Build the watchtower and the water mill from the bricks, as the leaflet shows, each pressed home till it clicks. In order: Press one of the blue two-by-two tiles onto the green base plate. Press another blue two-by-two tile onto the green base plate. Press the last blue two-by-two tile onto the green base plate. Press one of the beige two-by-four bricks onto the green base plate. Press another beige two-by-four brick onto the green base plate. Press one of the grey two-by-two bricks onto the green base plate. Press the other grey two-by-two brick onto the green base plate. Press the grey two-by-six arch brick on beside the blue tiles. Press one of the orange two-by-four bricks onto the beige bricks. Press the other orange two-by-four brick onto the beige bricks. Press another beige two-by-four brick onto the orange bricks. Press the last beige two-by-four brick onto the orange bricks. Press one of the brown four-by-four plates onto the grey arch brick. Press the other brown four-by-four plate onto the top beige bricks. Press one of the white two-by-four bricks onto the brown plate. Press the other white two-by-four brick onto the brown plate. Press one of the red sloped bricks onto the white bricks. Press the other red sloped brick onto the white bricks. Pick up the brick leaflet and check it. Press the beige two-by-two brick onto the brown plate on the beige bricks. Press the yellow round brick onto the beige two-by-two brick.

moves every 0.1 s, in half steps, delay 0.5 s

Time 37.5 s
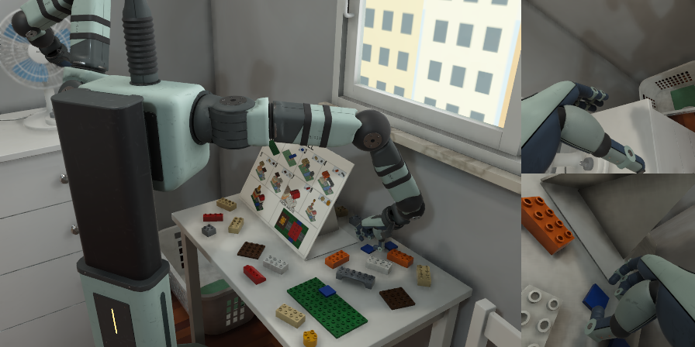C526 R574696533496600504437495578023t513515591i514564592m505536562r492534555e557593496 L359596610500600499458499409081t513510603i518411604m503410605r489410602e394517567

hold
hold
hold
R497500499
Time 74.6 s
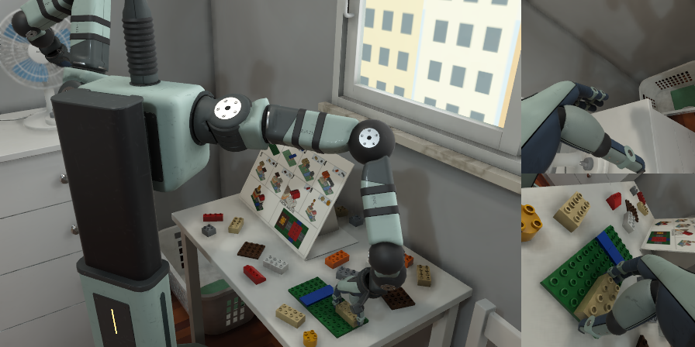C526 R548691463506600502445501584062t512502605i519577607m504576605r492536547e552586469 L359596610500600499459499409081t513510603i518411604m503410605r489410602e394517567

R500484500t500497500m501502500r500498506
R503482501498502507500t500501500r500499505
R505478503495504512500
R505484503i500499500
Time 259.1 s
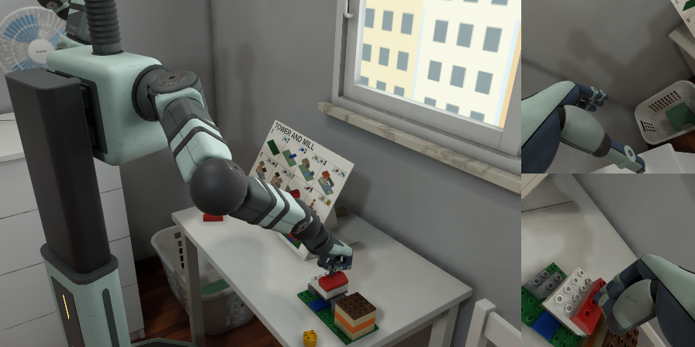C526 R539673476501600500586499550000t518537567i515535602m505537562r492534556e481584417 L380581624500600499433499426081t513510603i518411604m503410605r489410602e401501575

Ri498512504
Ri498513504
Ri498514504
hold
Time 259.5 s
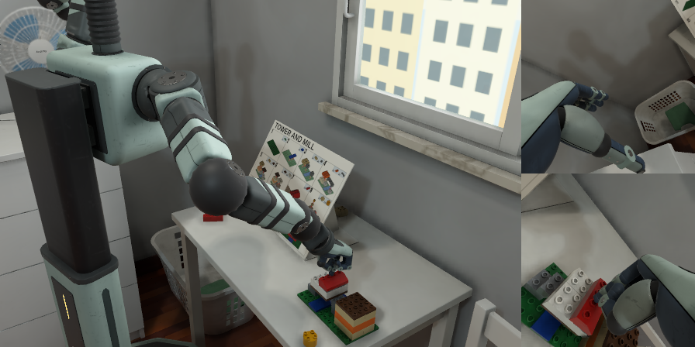C526 R539673476501600500586499550000t518536568i515534602m505537562r492534556e481584418 L379581625500600499433499426081t513510603i518411604m503410605r489410602e401501575

R490530495i497516505
R492536496i497516505
R492538496i497517505
hold
R487536493
Ri496521507
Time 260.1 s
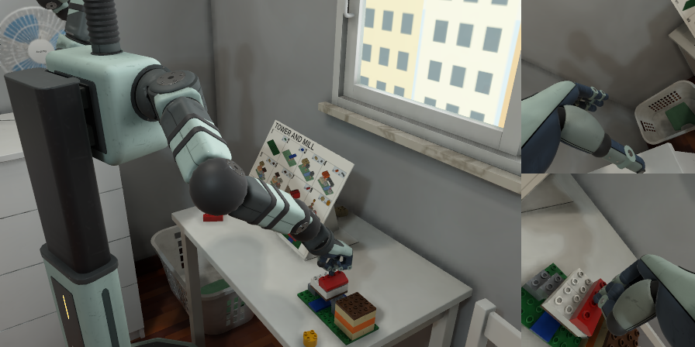C526 R539673476502600500586499550000t518536568i516534602m505537562r492534556e482584418 L379581625500600499433500426081t513510603i518411604m503410605r489410602e401501575

Ri496522507
R489536491i496523507
R491536486i496525507
R493536483
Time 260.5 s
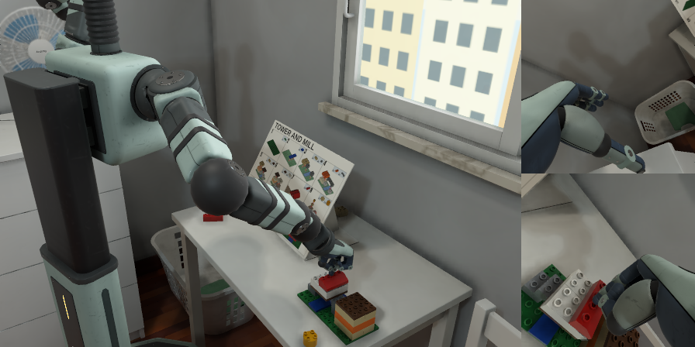C526 R540673476502600500586498550000t518536568i516531601m505537562r492534556e482585418 L379581625500600499433500426081t513510603i518411604m503410605r489410602e401501575

Ri496526507
R493536485497500503500i496527507
hold
Ri495528506
R492520488i495529506
R491488492i495530506
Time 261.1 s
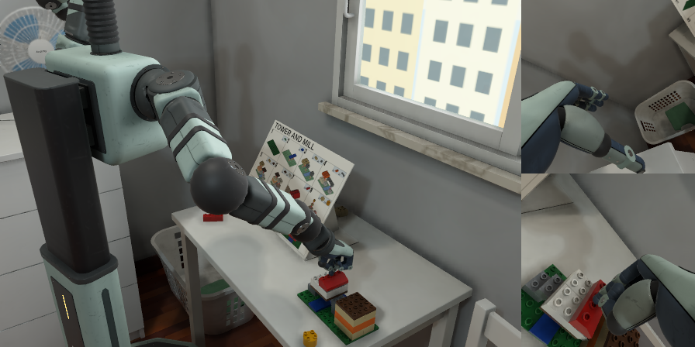C526 R540673476502600501586498551000t518537568i516532601m505537562r492534556e482584418 L378581625500600499433500426081t513510603i518411604m503410605r489410602e401501575

R494474495i496528505e485486492
R500480500i497521501e490492495
Ri500497500e496500499
Ri502487498
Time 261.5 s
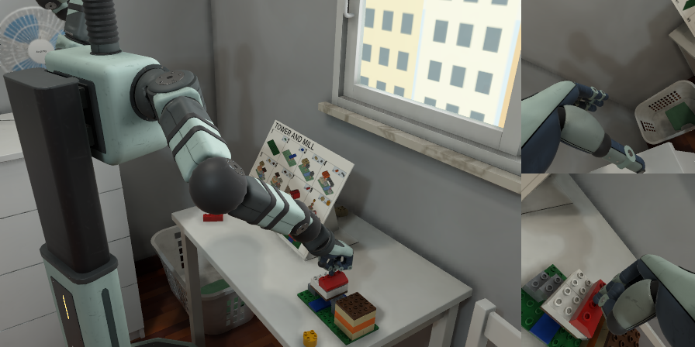C526 R539673476502600501586498551000t518537567i516534602m505537562r492534556e482584418 L379581625500600499433500426081t513510603i518411604m503410605r489410602e401501574

Ri502484498
R503502503500504500500i502490498
R517506507500510500500i501494498
R521512506500510500500
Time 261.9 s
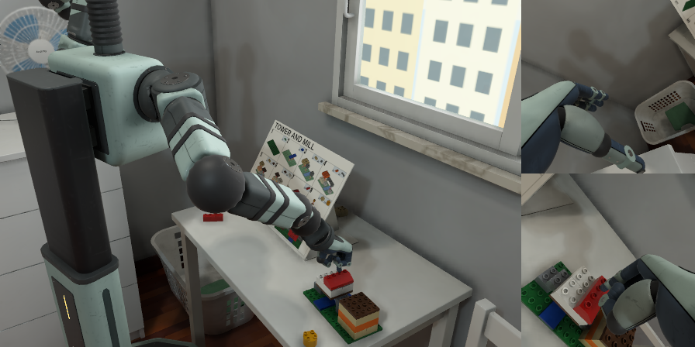C526 R539670475500600499586500551000t518537567i511561608m505537562r492534556e480582416 L380581624500600499433499426081t513510603i518411604m503410605r489410602e401501574

R511518503i500497499
R500520500i500497499
R497516499i500500501
R496514499i500501501
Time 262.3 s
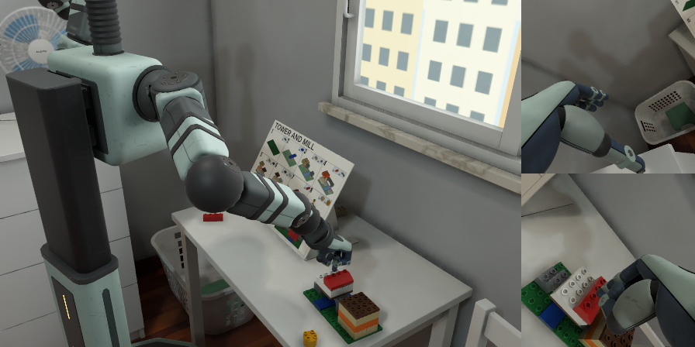C526 R539670476500600499587500549000t518537567i514544606m505537562r492534556e481583417 L380581625500600499433499426081t513510603i518411604m503410605r489410602e401501574

R493514498
Ri499504502
Ri499505502
Ri499506502
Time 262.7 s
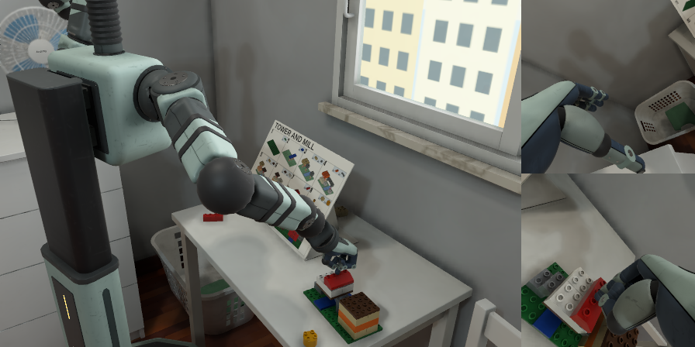C526 R542673476501600500589500546000t518537567i515537603m505537562r492534556e484584418 L380581625500600499433499426081t513510603i518411604m503410605r489410602e401501574

R492518496
R494524495i499506502
R492528496
Ri498508503
R490526495497500503500i498510503
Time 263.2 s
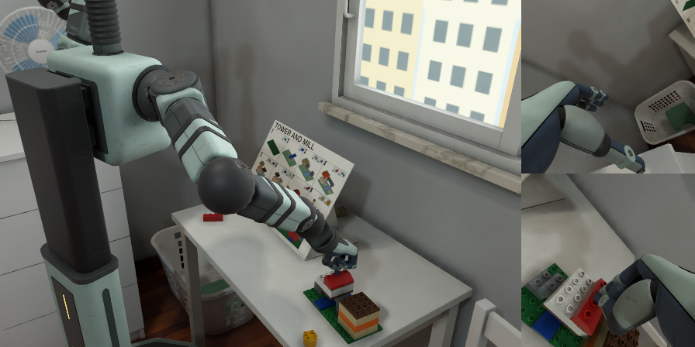C526 R542673477501600500589499546000t518537567i515536603m505537562r492534556e484584419 L380581625500600499433499426081t513510603i518411604m503410605r489410602e401501574

hold
Ri498511504
R490530495i498512504
R492536494i498513504
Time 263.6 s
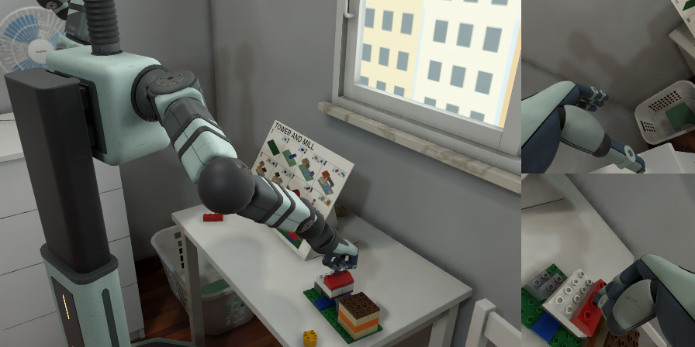C526 R543673477502600500589498545000t518536568i516534602m505537562r492534556e485584419 L379581625500600499433500426081t513510603i518411604m503410605r489410602e401501574

R490538495
R487538493i497517505
Ri497518506
Ri497520506
Ri497521506
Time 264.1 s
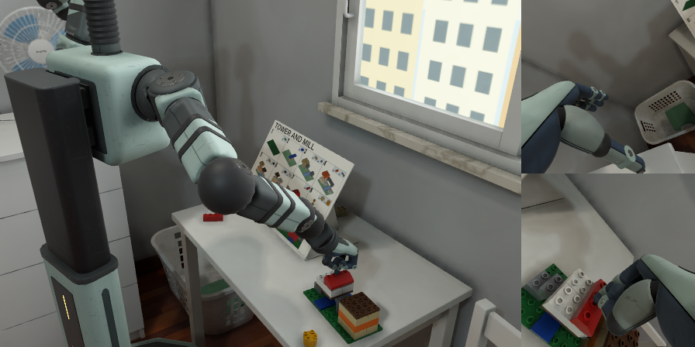C526 R543673477502600500589498545000t518536568i516533602m505537562r492534556e485585419 L379581624500600499433500426081t513510603i518411604m503410605r489410602e401501574

R489538491i496522506
R491538486i496523506
R493538483i496524506
Ri496525506
Ri496526506
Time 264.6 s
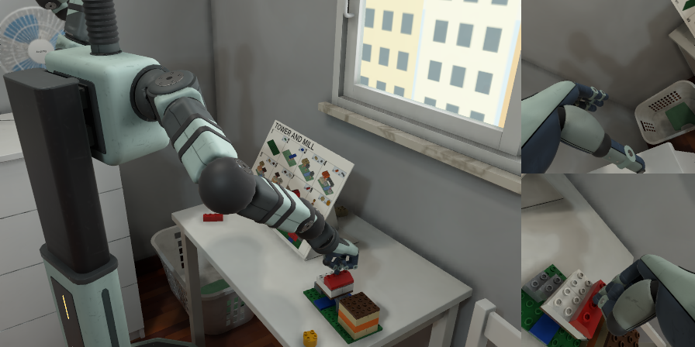C526 R543673477502600501589498545000t518536568i516532601m505537562r492534556e485585419 L379581624500600499433500426081t513510603i518411604m503410605r489410602e401501575

Ri496527506
Ri496528506
R492520488i495529506
R489488491i495530506e482492491
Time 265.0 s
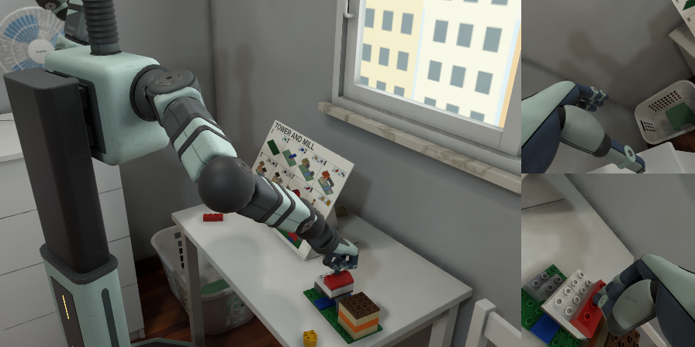C526 R543673477502600501589498545000t518536568i516533602m505537562r492534556e485584419 L378581625500600499433500426081t513510603i518411604m503410605r489410602e401501574

R494474495i495530505
R500480500i497524501
Ri500496500
Ri502484498
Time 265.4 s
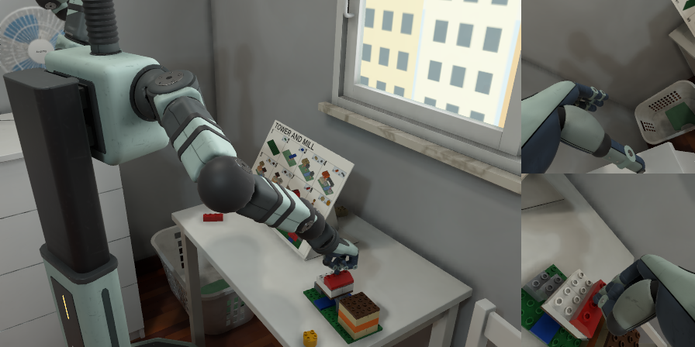C526 R542673477501600500589499546000t518536568i515536603m505537562r492534556e485584419 L379581625500600499433500426081t513510603i518411604m503410605r489410602e401501574

Ri503482498
R498498501i502489498
R501500502i501493498
R511504503500506500500
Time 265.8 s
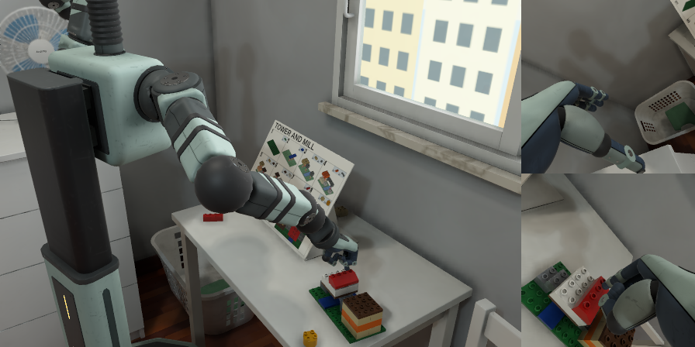C526 R542670476500600499589500545000t518537567i511563608m505537562r492534556e482582417 L380581624500600499433499426081t513510603i518411604m503410605r489410602e401501574

R520510504500514500500
R514516504
R503520501
R498518501
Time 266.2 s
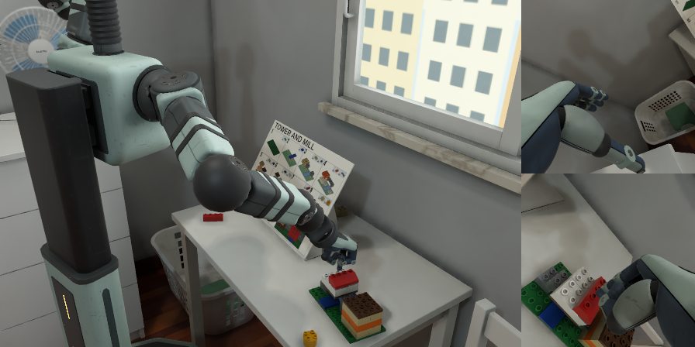C526 R542669476500600499589500545000t518537567i514543606m505537562r492534556e483582418 L380581625500600499433499426081t513510603i518411604m503410605r489410602e401501574

R497516499
R495514497
Ri499505502
Ri499506502
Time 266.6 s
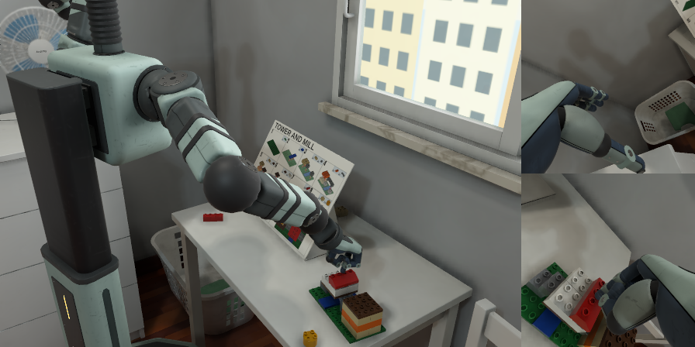C526 R545672477500600499592500540000t518537567i515538604m505537562r492534556e486584419 L380581625500600499433499426081t513510603i518411604m503410605r489410602e401501574

Ri499507503
R492516496i499508503
R492520496
R492526496i498509503
R492528496i498511503
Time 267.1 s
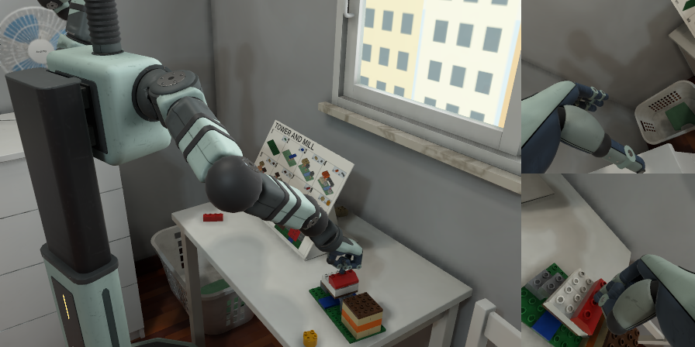C526 R545673477501600500592499540000t518537567i515535602m505537562r492534556e487584420 L380581625500600499433499426081t513510603i518411604m503410605r489410602e401501575

Ri498512504
Ri497514505
Ri497515506
R489526493i497516506
R489532493i497517505
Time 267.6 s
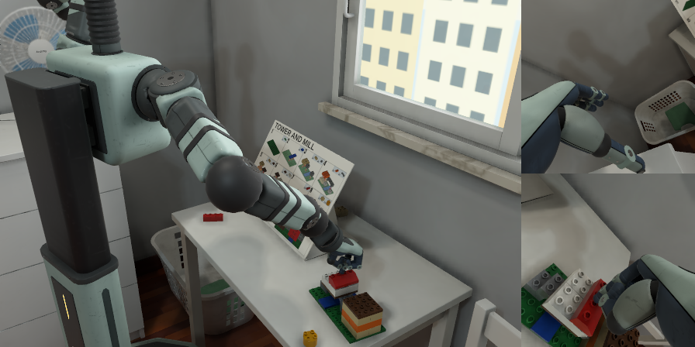C526 R546673477502600500592498539000t518537567i516533602m505537562r492534556e488584420 L379581625500600499433500426081t513510603i518411604m503410605r489410602e401501575

R489538493
Ri497516505
hold
R492540488i497517505
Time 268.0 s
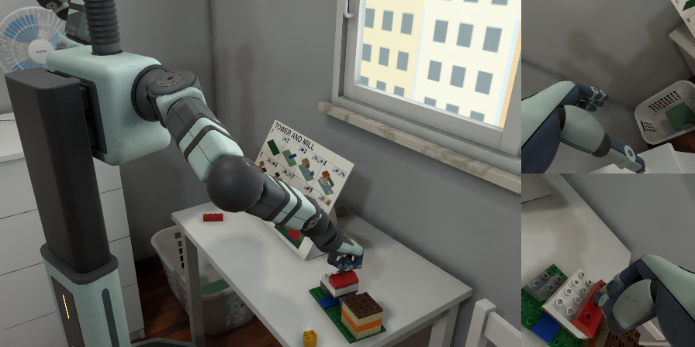C526 R546673478502600500592498540000t518537567i516533601m505537562r492534556e488584420 L379581625500600499433499426081t513510603i518411604m503410605r489410602e401501575

hold
Ri497519505
Ri497520505
R493538483i497521505
